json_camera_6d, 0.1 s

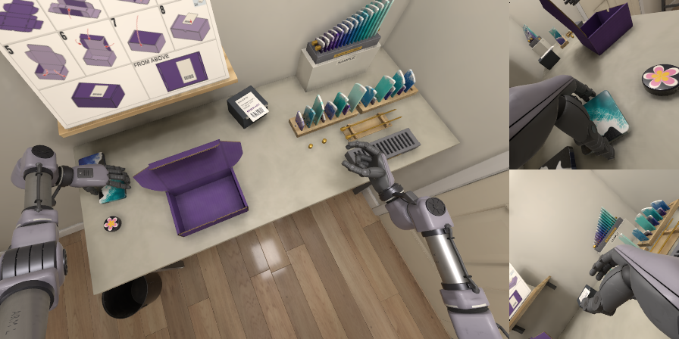R 274 -42 672, -93 -35 13, 38 -86 34, 44, tips 15 17 124, 23 76 126, 5 76 125, -11 40 66, -27 38 59. L -510 68 828, 0 36 93, -96 26 -10, 96, tips 15 9 124, 26 -103 125, 5 -103 126, -16 -103 122, -39 -100 104. Base. Head 0 69. Camera 1661, 0 -36 -93
{"right": {"position": [0.274, -0.042, 0.672], "rotation": [0.004, -0.365, -0.931, 0.377, -0.862, 0.339], "gripper": 0.044, "thumb": [0.015, 0.017, 0.124], "index": [0.023, 0.076, 0.126], "middle": [0.005, 0.076, 0.125], "ring": [-0.011, 0.040, 0.066], "little": [-0.027, 0.038, 0.059]}, "left": {"position": [-0.510, 0.068, 0.828], "rotation": [0.279, 0.895, -0.348, -0.960, 0.261, -0.099], "gripper": 0.096, "thumb": [0.015, 0.009, 0.124], "index": [0.026, -0.103, 0.125], "middle": [0.005, -0.103, 0.126], "ring": [-0.016, -0.103, 0.122], "little": [-0.039, -0.100, 0.104]}, "base": [0.000, 0.000, 0.000], "head": [-0.001, 1.201]}

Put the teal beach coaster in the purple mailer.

{"right": {"position": [0.274, -0.042, 0.672], "rotation": [0.004, -0.365, -0.931, 0.377, -0.862, 0.339], "gripper": 0.044, "thumb": [0.015, 0.017, 0.124], "index": [0.023, 0.077, 0.126], "middle": [0.005, 0.077, 0.126], "ring": [-0.011, 0.040, 0.066], "little": [-0.027, 0.038, 0.059]}, "left": {"position": [-0.510, 0.068, 0.828], "rotation": [0.279, 0.895, -0.349, -0.960, 0.261, -0.100], "gripper": 0.094, "thumb": [0.015, 0.008, 0.124], "index": [0.026, -0.099, 0.125], "middle": [0.005, -0.099, 0.125], "ring": [-0.016, -0.099, 0.122], "little": [-0.038, -0.096, 0.106]}, "base": [0.000, 0.000, 0.000], "head": [0.000, 1.201]}
